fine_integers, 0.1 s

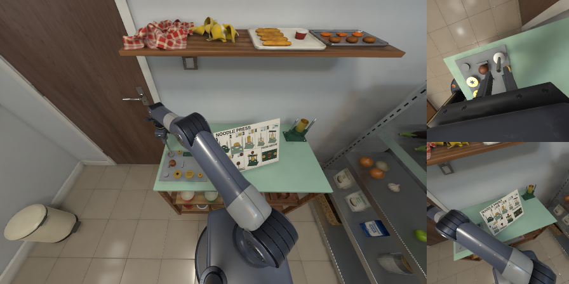R 562 446 179, 0 9 -100, 100 -1 0, 26. Base. Head 0 52. Camera 17 155 849, 62 0 -79, 0 -100 0
56189,44643,17930,-21887,-21633,-1001,2620,0,0,0,9,9021

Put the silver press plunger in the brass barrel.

56390,44846,14906,-21887,-21635,-989,2620,1,15,0,14,9011
